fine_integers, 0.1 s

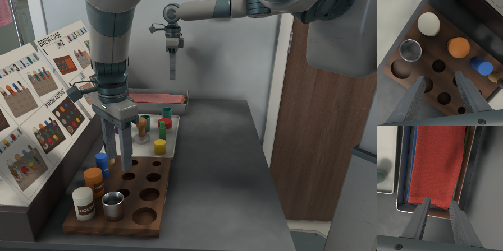R 733 104 143, 0 0 -100, 75 -66 0, 39. L 295 604 134, 0 0 -100, 100 7 0, 60. Base. Camera -319 894 571, 68 -57 -46, -64 -77 1
73256,10354,14285,-28555,-12991,-8,3853,29456,60373,13437,-21445,-22925,-57,5973,0,0,0

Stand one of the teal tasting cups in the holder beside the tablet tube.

73256,10330,14299,-28556,-12992,-14,3853,34159,56159,13306,-21458,-22955,-92,5973,23,6,0
